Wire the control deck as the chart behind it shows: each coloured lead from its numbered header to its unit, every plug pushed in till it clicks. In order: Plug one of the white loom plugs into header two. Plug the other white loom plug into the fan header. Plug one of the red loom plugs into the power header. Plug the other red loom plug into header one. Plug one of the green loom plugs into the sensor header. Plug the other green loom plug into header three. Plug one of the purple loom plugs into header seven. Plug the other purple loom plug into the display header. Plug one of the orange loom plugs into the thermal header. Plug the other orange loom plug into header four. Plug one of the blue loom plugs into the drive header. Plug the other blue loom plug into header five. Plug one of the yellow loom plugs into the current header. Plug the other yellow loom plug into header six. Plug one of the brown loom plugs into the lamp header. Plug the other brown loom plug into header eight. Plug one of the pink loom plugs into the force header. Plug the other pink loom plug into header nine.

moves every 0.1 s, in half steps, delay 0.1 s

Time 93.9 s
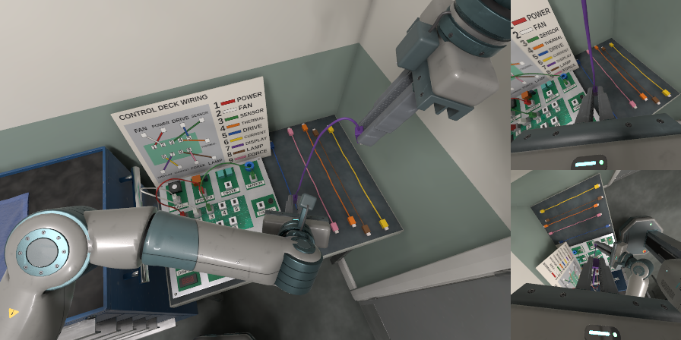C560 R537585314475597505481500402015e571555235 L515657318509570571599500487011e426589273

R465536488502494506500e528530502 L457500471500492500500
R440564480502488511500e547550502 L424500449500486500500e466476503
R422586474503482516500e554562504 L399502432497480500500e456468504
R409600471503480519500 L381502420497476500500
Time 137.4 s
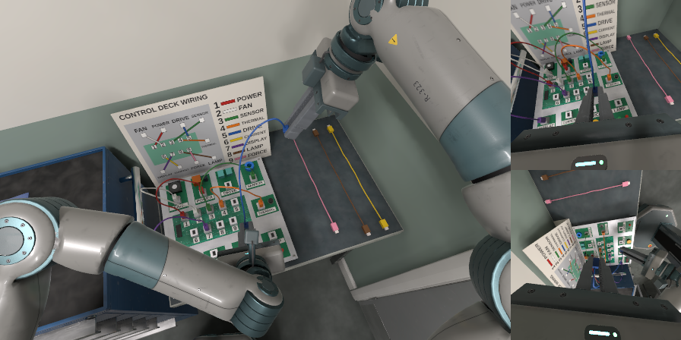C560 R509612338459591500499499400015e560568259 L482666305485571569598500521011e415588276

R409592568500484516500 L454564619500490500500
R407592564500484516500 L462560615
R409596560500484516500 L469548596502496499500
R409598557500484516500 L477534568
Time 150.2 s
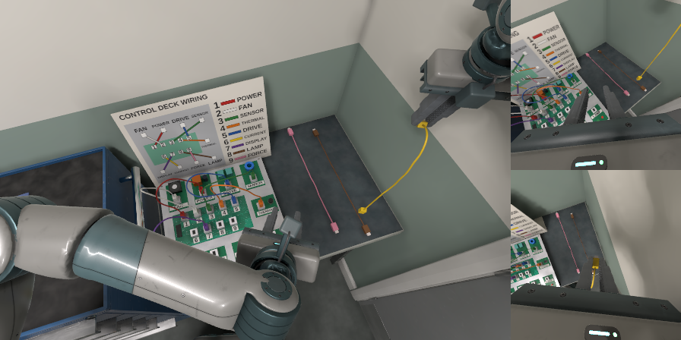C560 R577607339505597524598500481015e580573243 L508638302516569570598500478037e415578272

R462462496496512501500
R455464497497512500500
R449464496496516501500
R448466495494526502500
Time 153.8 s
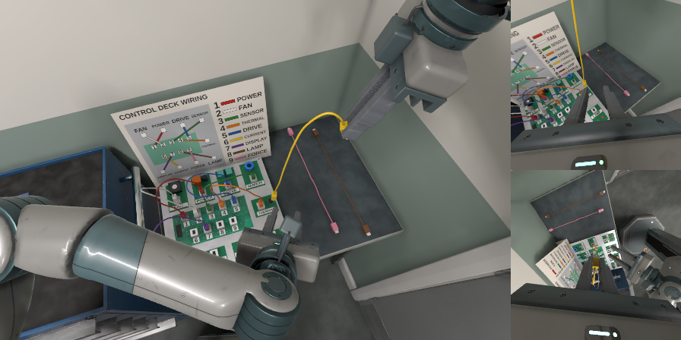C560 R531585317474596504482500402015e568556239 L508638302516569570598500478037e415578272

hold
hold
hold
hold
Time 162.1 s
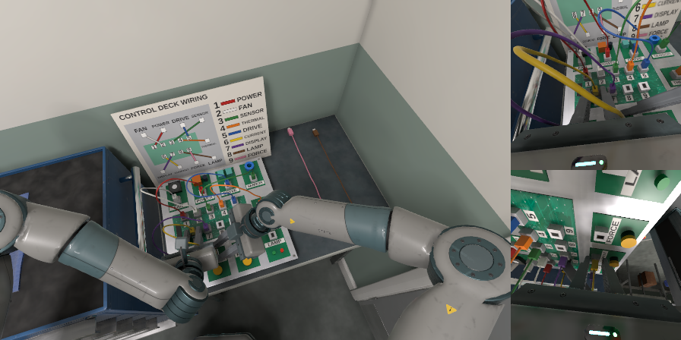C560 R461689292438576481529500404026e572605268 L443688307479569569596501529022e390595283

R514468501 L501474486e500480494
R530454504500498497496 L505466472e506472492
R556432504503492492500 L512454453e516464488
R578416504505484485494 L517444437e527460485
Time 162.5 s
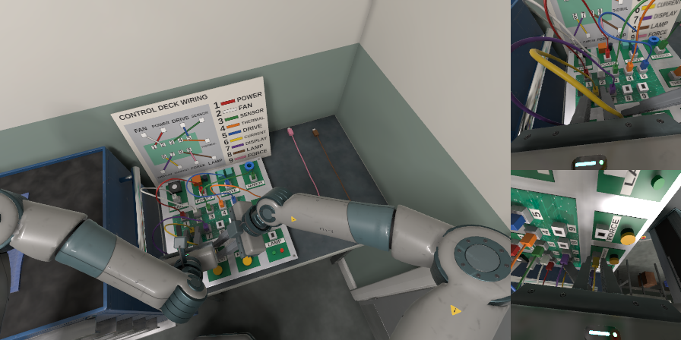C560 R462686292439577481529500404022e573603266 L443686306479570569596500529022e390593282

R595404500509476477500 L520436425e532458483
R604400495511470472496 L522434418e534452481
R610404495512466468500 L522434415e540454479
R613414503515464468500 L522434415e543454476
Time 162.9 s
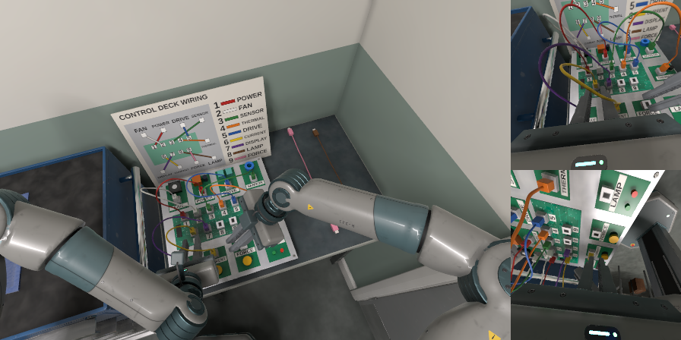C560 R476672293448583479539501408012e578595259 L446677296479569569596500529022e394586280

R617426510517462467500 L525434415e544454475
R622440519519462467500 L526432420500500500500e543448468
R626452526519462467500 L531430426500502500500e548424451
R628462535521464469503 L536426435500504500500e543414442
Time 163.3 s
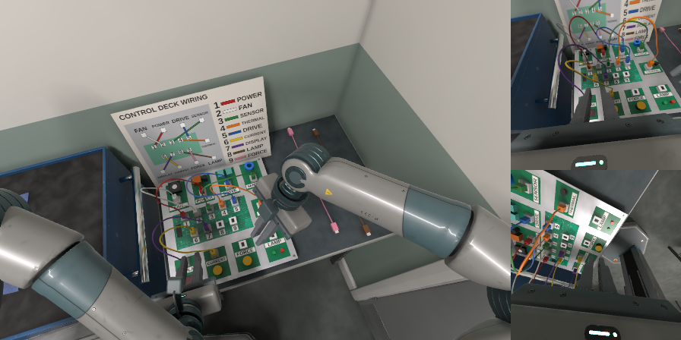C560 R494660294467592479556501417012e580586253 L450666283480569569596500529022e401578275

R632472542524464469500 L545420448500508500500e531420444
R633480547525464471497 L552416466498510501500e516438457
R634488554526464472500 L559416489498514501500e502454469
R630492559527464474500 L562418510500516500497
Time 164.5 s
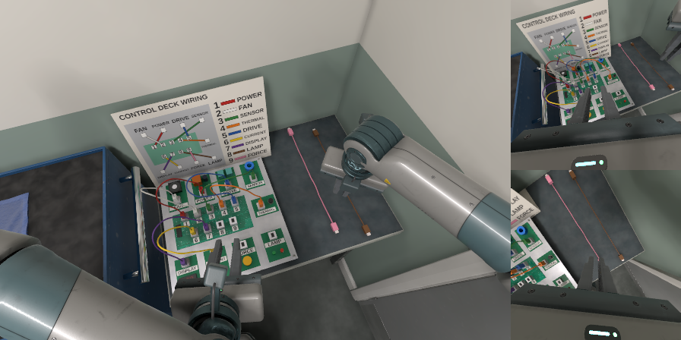C560 R546656325507598517593500462019e589588243 L479634286496570571600501505025e405561264

R523532628538462489500 L591502551502526499500
R512534633537464491504 L592514548502526499504
R501536639539464493500e484536540 L590524546502526499500e536540517
R493538641539464496500e480538544 L588528543503526497500
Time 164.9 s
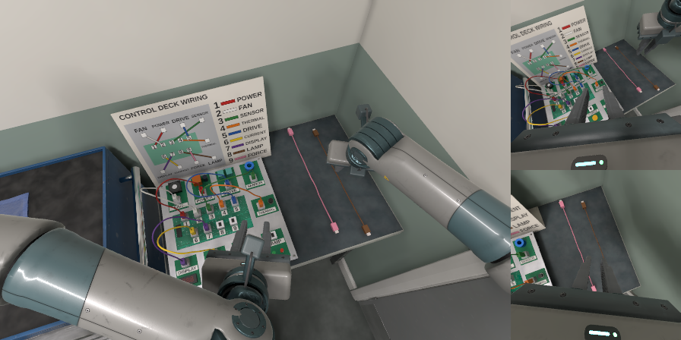C560 R551661345507593536598500482023e588593246 L493634295505570571600501492034e410565266

R488540642539464496500 L574524534503522497500
R485542642538464499504 L556518525502518499500
R484546641540464500500 L533510514
R484552638539462503500 L515506505500506497503
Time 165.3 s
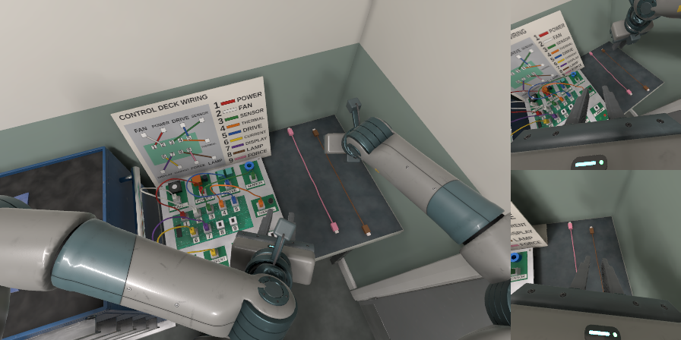C560 R550669370498583556600500503027e584602255 L507638301514570570598501479034e415571268

R482562629538462504500
R483572618538464507500
R483570591534472505500 L499498498500500500500
R488560563527480503503
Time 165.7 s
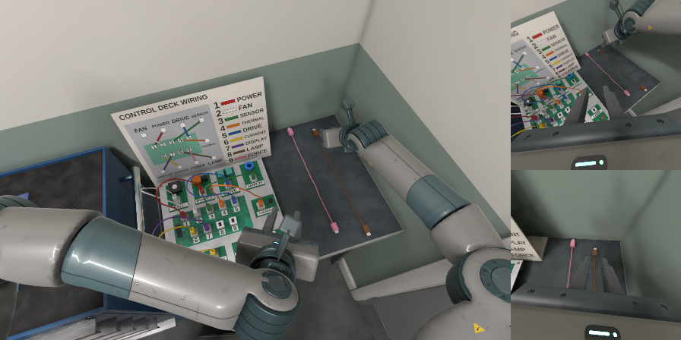C560 R548677388485573567598501521027e580612262 L508638302516569570597500478037e415572269

R492538533518488503500
hold
hold
R497500500
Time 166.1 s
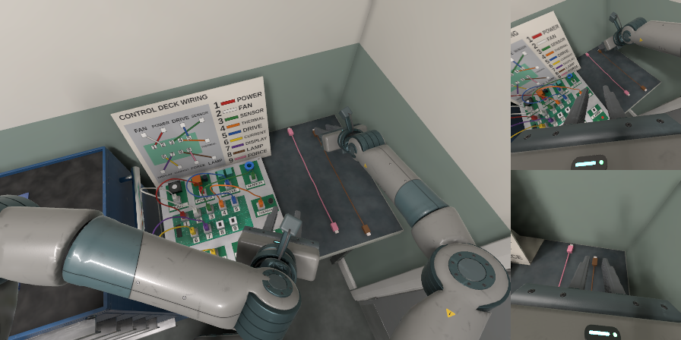C560 R546685396478565573596500530030e578622265 L508638302516570570597500478037e415572268

L497498497
hold
hold
hold
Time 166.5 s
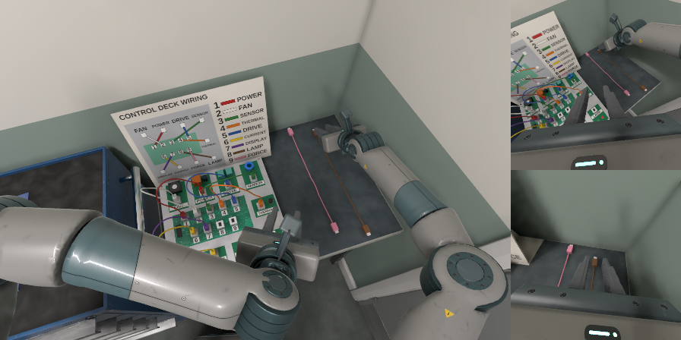C560 R546685396477564573595500530030e578623265 L508638302516570570597500478037e415572268

R495514507
R490532516
R487556527500502500500
R485564534500504500500
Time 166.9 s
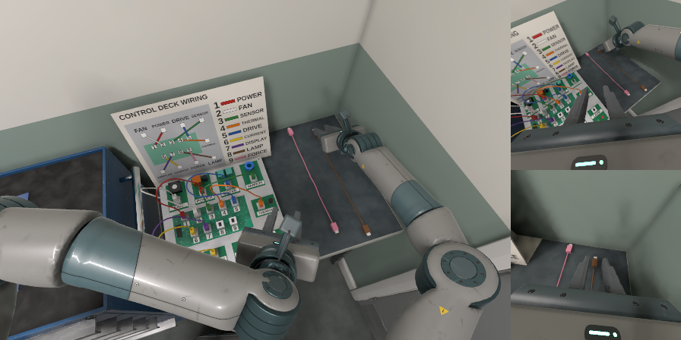C560 R546688398477564573595500530030e577624266 L508638302516570570597500478037e415572268

R488558529
R490542522
R495522510
hold
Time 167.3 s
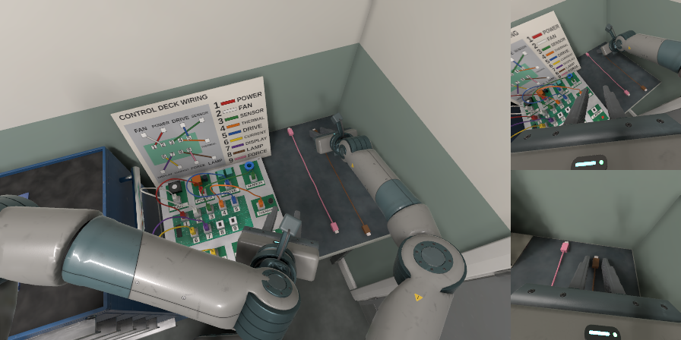C560 R544697403478564573596500529030e571631271 L508638302516570570597500478037e415572268

hold
hold
R497498497500500500470
hold
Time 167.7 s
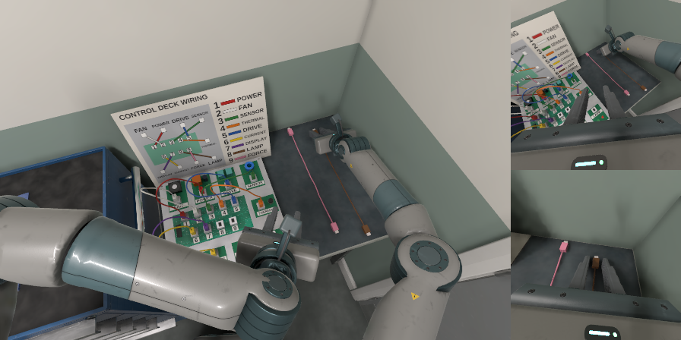C560 R544698403478564573596500528024e570632271 L508638302516570570597500478037e415572268

hold
R497496497
R497494497
R498478494
R499460490499502498500e504472499
R505434475495502497500e516444491
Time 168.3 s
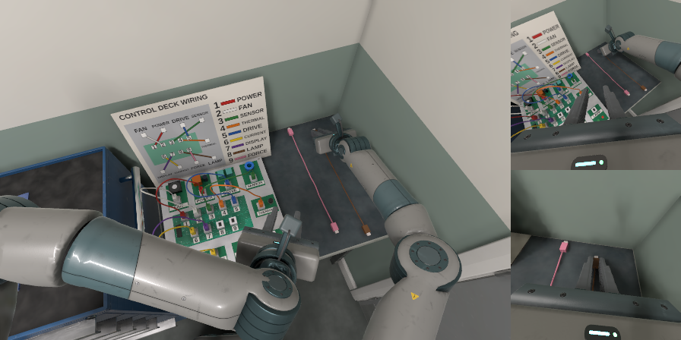C560 R544698403478564573596500528015e570632271 L508638302516570570597500478037e415572268

R509416455489502496500
R518406435485502495500
R523402417479504494500
R527402406476506494500
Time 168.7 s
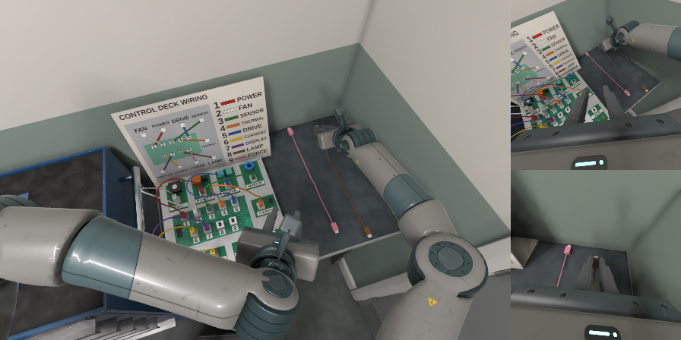C560 R546687398480567571596500527015e574621268 L508638302516570570597500478037e415572268

R530402400476506494500
R530402400475508495500
R530402400475508495500
R530400400474510494500
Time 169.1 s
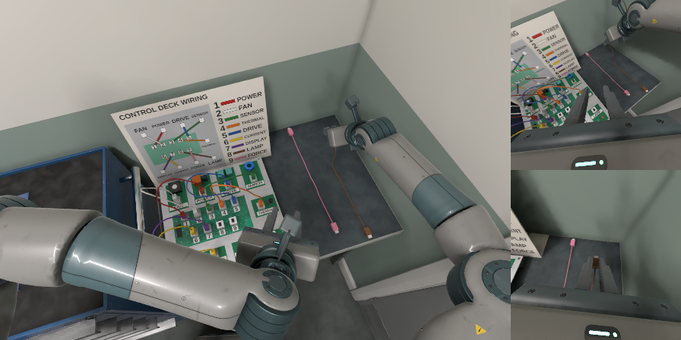C560 R551672384485576564597499524015e582609259 L508638302516570570597500478037e415572268

R533400400474512494500
R533400400474512494500e516440457
R534402402473514497500e511442461
R534402402473514497500
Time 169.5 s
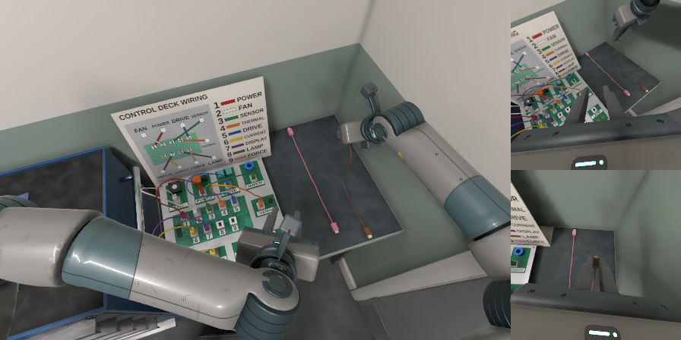C560 R556657369491584554598499518015e587599251 L508638302516570570597500478037e415572269

R534400402473516497500
R536400401473518497500
R535400403475518498500
R534400407475520498500
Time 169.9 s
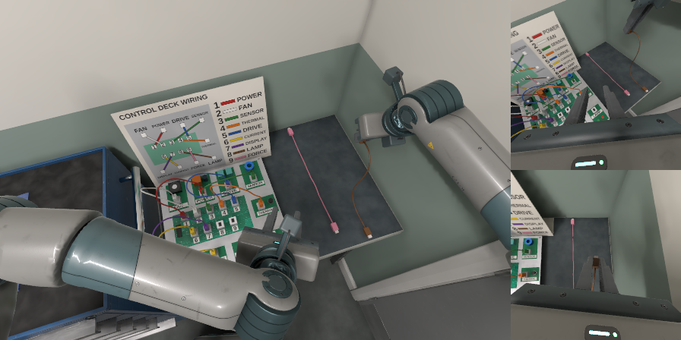C560 R563640352497591541600500509015e589589243 L508638302516570570597500478037e415572269

R533400416476520500500
R526400430479522500500e481448490
R521402445484524500500
R518412463487528500500
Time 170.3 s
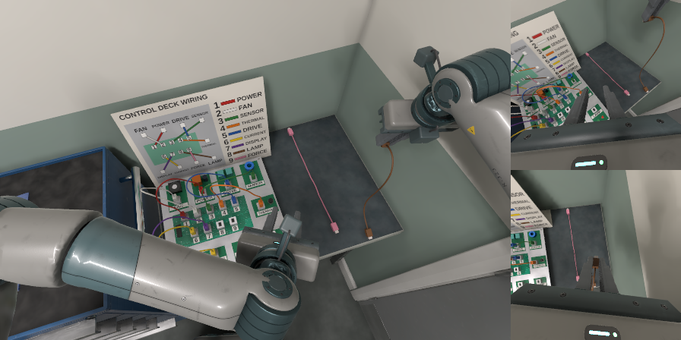C560 R568627341500595532600500499015e589584240 L508638302516570570597500478037e415572269

R520422477487534500500
R519432486486538502500
R521440490486544502500
R515444490486546502500
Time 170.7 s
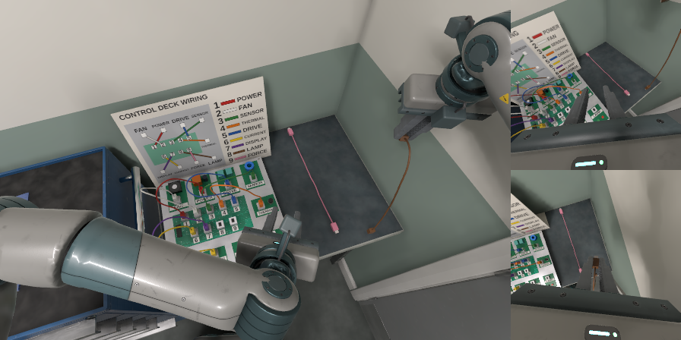C560 R571614337504597524598500482015e584577241 L508638302516570570597500478037e415572269

R507446486487548503500
R495446485485548505500
R484450485487548506500
R471452485487548506500
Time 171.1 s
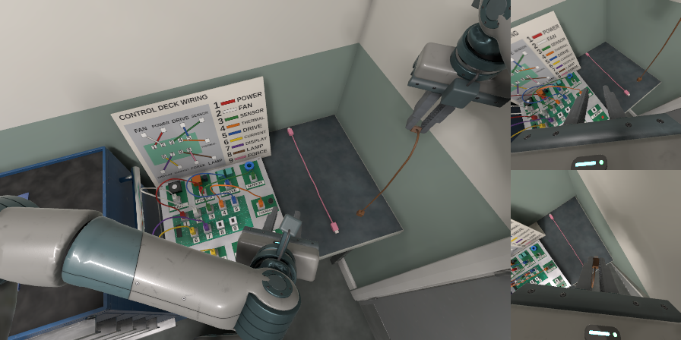C560 R573606335507599515591500458015e576571246 L508638302516570570597500478037e415572269

R460456484488548508500
R449456483487548509500
R439460481488548510500
R429462482488548510500
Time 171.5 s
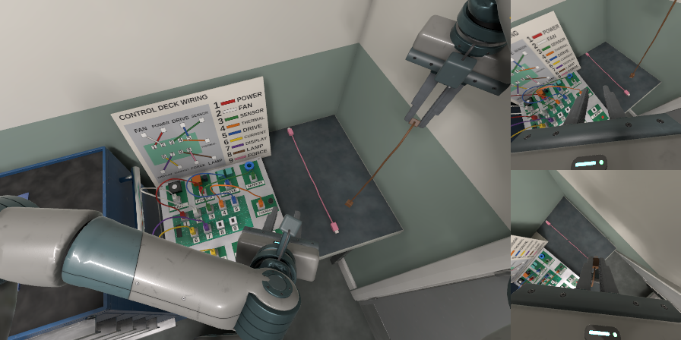C560 R568599333505600507577500436015e568567251 L508638302516570570597500478037e415572268

R422464480489546512500
R416466480491546513500e458478515
R414468477492548512500e465480509
R415470475493548514500e474482504
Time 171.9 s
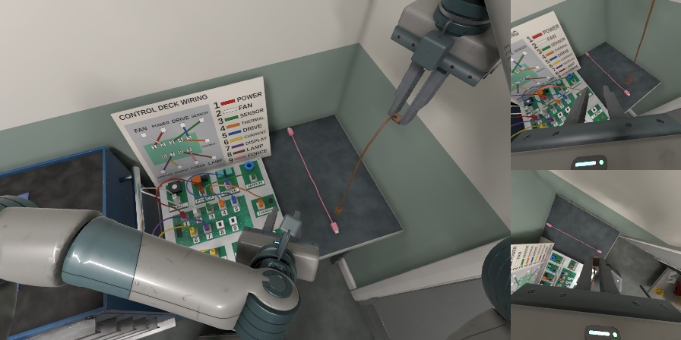C560 R557594331500600500558500418015e561563254 L508638302516570570597500478037e415572268

R417472474493548514500e482486500
R421474473495548515500
R427478471495548515500
R436480468496548517500
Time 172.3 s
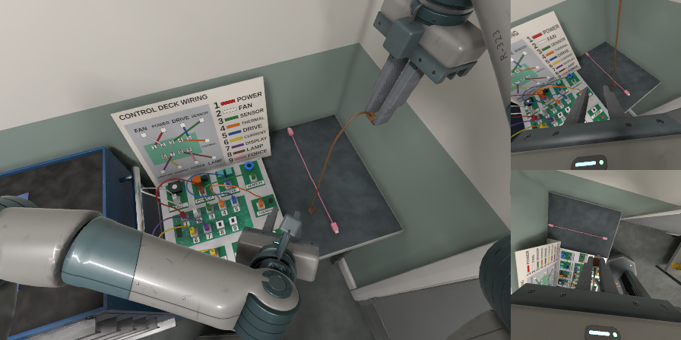C560 R544590327493600497534500406015e558560253 L508638302516570570597500478037e416572268

R443480467496548517500
R451482465499548517500
R460484466499546517500
R468488467500542516500
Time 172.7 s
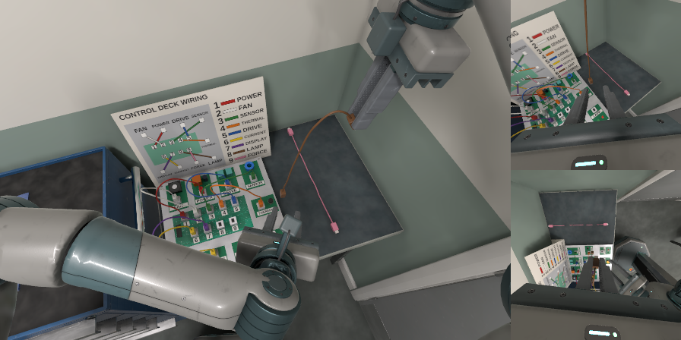C560 R535587323484599499509500400015e561558249 L508638302516570570597500478037e416572268

R477490470499538514500
R483492475501530510500
R489494481501522507500
hold
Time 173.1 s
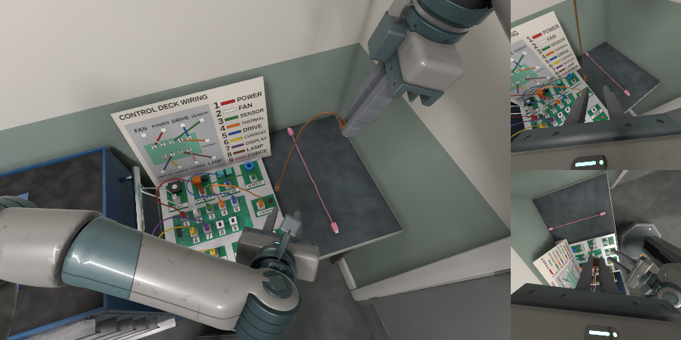C560 R531586318477597503487500401015e567558243 L508638302516570570597500478037e415572269

R496496493500506503500
hold
hold
hold
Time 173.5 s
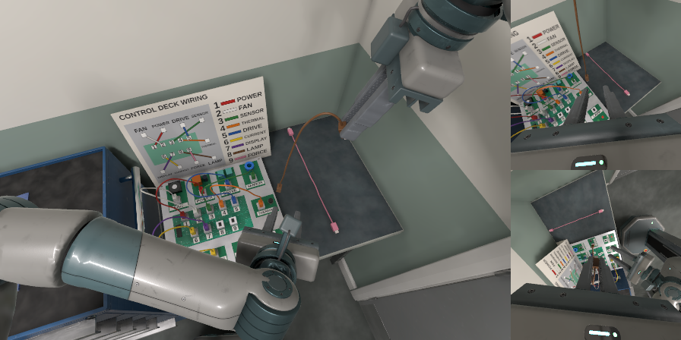C560 R531585317475597505481500402015e569558241 L508638302516570570597500478037e415572269

hold
hold
hold
hold
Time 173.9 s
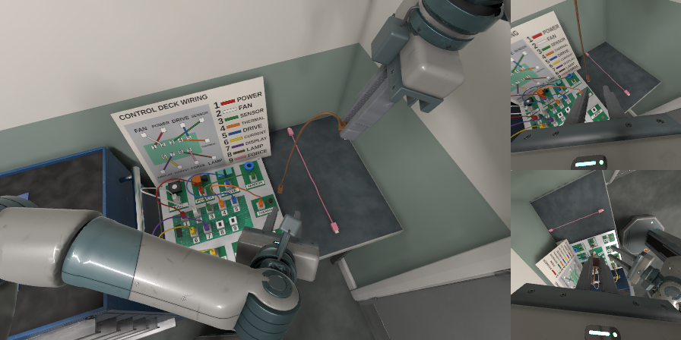C560 R531585317475597504481500402015e569558241 L508638302516570570597500478037e415572269

hold
hold
hold
R493498504 L495514510
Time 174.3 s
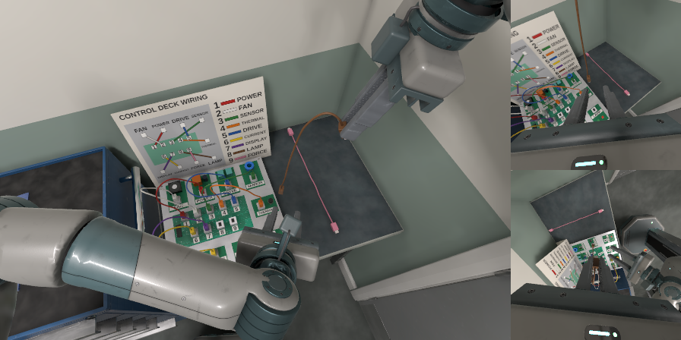C560 R531585317475597504481500402015e569558241 L508638302516570570597500478037e415572268

R489498512 L490532525
R486498517 L484560546
R486498520 L477576559
L479574558
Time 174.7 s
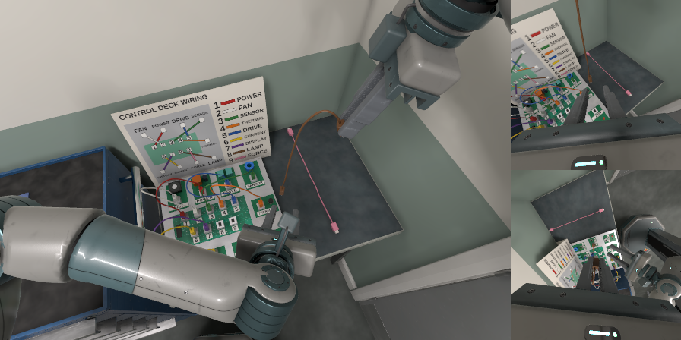C560 R530585319475597504481500402015e567558243 L507643305516570570597500478037e415575270

L481560545502500499500
R496496498 L488536526
hold
hold
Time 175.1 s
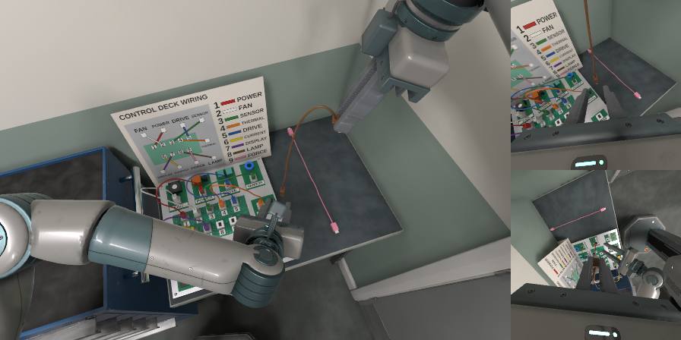C560 R529585321475597504481500402015e566558244 L504654314516569570597500478037e412582275

hold
hold
hold
L502502511
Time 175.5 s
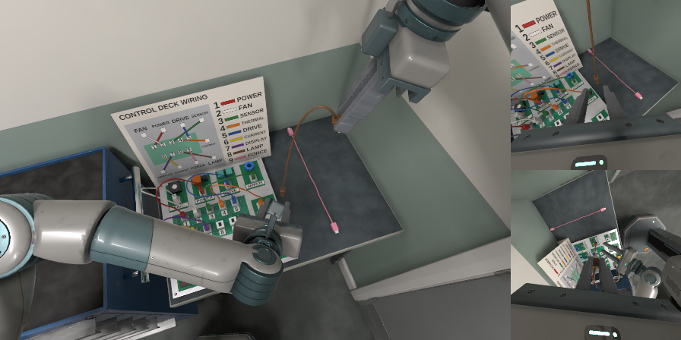C560 R529585321475597504481500402015e566558244 L504654314516569570597500478037e412582275

L507506526
L513512542
L515516551e515524505
L514514546
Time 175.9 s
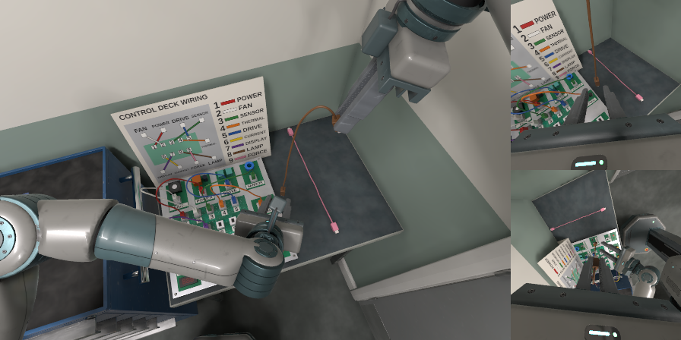C560 R529585321475597504481500402015e566558244 L505655317516569570597500478037e413584276

L510510536
L504504520
hold
hold
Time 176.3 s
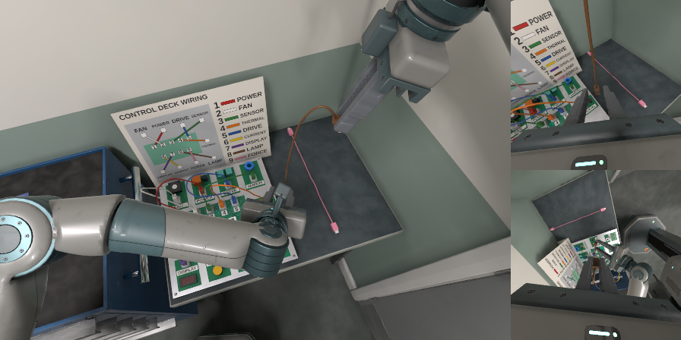C560 R529585321475597504481500402015e566558244 L507657324516570570597500478037e414587276

hold
L499498498500500500463
hold
hold
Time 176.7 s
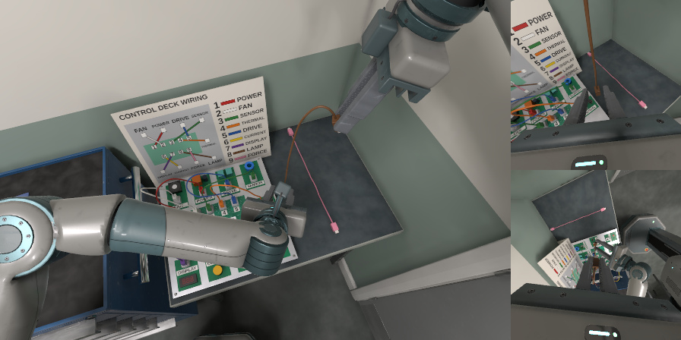C560 R529585321475597504481500402015e566558244 L507657324516569570597500478025e414587276

hold
hold
hold
R494518490503498503500 L489498478500494500500
R488544484502494506500 L478500456500486500500
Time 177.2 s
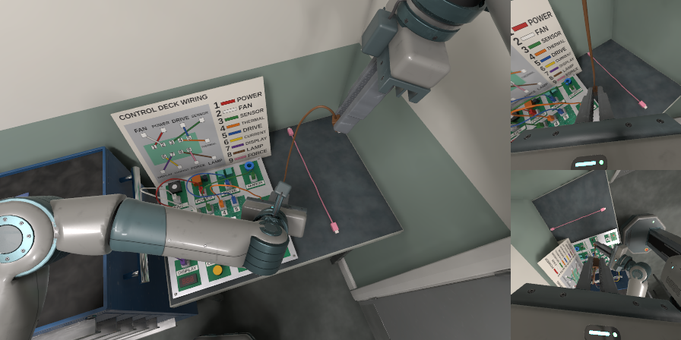C560 R529585321475597504481500402015e566558244 L507658324516570570597500478011e414587276

R484580472502488511500e564546479 L465500422500474500500
R479608463502482517500e578564475 L452504399498466501500
R476628457501480520500e586578474 L442506384498460501500
R474636454503478521500e583586476 L432512382498456501500
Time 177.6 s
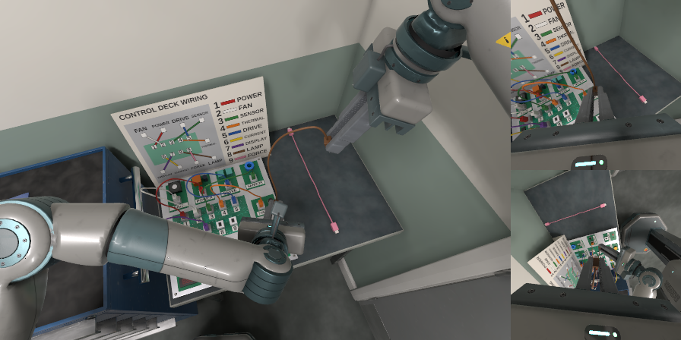C560 R526601316468595504489500401015e577566240 L501658311505570572600499493011e418584274

R471638454501478523500 L418520396498454501500
R469638455500476521500 L404534416498454501500
R469640455500476521500 L392548458498460501500
R469640458500478521500 L390558498498468501500e467524523
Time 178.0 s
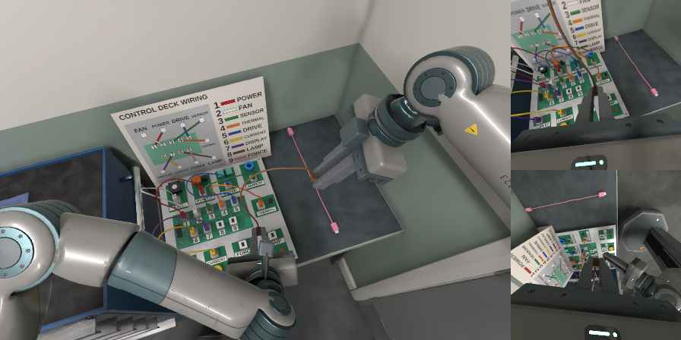C560 R523620310458591500500500400015e587576237 L490662298491570571599499514011e421582272

R469640458500478521500 L391564536498478501500e445530531
R469638461499478520500 L398566559498484501500e435534535
R466638463499478520500 L403568571498490501500e425538536
R463638469497480518500 L410564573500492500500
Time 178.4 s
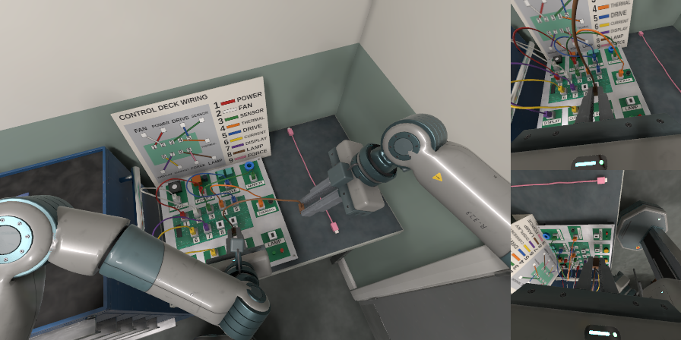C560 R518642304449586494512500401015e594590235 L474672303482570569597500526011e414586276

R458638478497480518500 L426552558500494500500
R453636488496482517500e493558541 L446536541
R444632503497484515500e477550559 L469520522
R439624515498486513500e467542568
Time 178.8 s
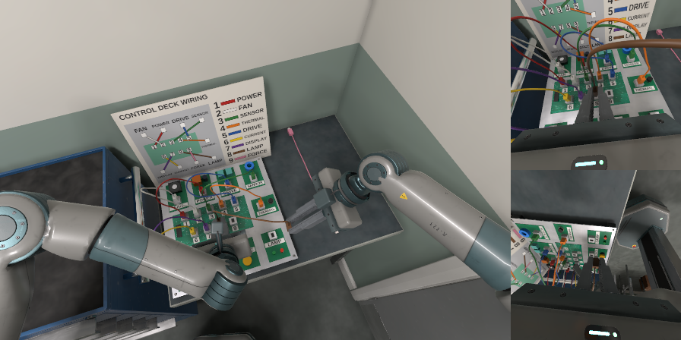C560 R511664302442580486523500403015e596601238 L463680312479570568596500529011e404591280

R446600520498490510500
R459570517500494506500 L497498500
R475538511
R487516503
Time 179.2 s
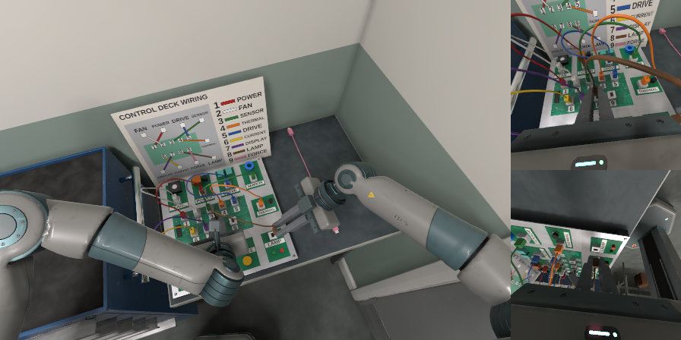C560 R504680305439577481529500404015e591607248 L462681313479570568596500529011e402592281

hold
hold
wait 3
R499498498
hold
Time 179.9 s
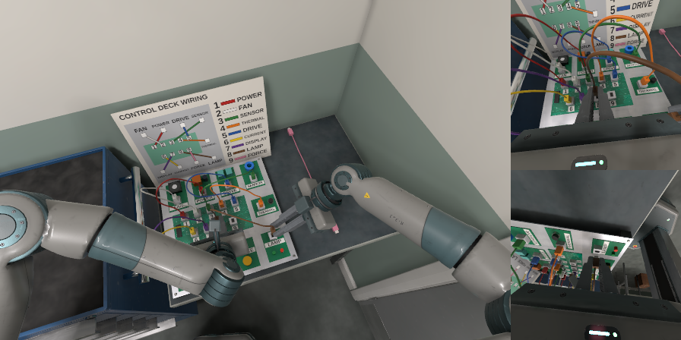C560 R503681305439577481529500404015e590607249 L462681313479570568596500529011e402592281

hold
R497506497 L499508498
R498516494 L500518497
R498522494 L500524497
R499522496 L500524497
R499518498 L497520497
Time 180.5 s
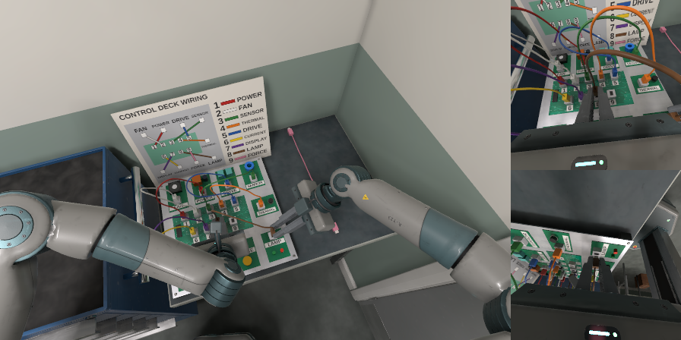C560 R503684305439577481529500404015e590608249 L462683313479570568596500529011e403594281

R499516498 L497518497
R497516500 L497516497
R499518498 L497516497
R499520498 L497520497
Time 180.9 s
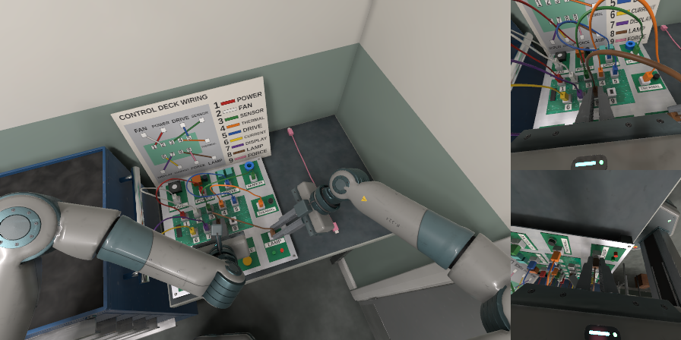C560 R503686305438576481529500404015e590610250 L462686313479570569596500529011e404596282

R499520498 L497522497
R499518498
hold
hold
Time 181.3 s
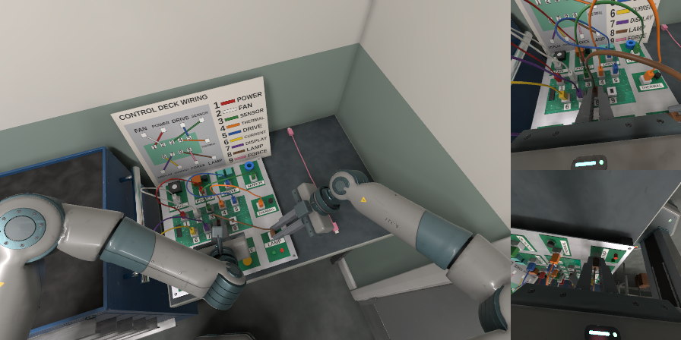C560 R503688305438576481529500404015e590611250 L462687313479569570596500529011e404598282

R499508498500500497514 L499508498494500500515
R499504498500500497511 L499502498494500500511
R497492500 L499498498
R500480497 L499488498
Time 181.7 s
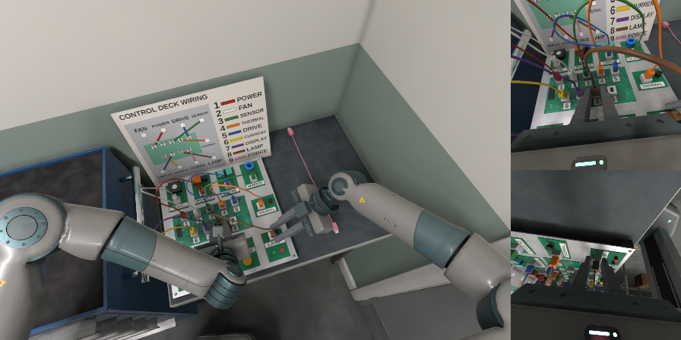C560 R503689305438576481529500404026e590611251 L462688313479570568596500529022e404598282

R513468500 L501478489
R531454508502498499497 L504470478e509478492
R553436531503494495500 L511462464
R572422549505486488495 L520454453
